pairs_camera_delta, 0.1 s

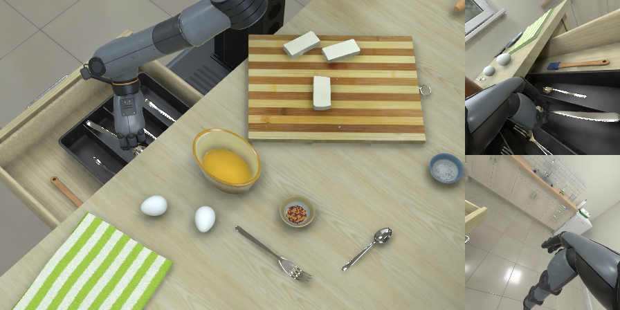R -599 -491 1731, 0 51 86, -81 50 -29, 96, tips 17 -13 122, 29 106 123, 6 107 125, -18 107 121. L -245 -32 1775, 2 53 85, -16 -84 52, 0, tips 17 -39 123, 24 -56 125, 6 -44 66, -13 -42 58. Camera 1576, 0 -50 -86

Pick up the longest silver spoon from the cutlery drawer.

R: position x=+0 y=+0 z=+0 | L: position x=-7 y=-10 z=-8 rotation rx=+0.0 ry=+1.0 rz=+1.7 grip=+1 thumb thumb_x=+2 thumb_y=-5 thumb_z=-2 index index_x=-1 index_y=+6 index_z=-2 middle middle_x=+0 middle_y=+0 middle_z=+0 ring ring_x=+0 ring_y=+1 ring_z=+1
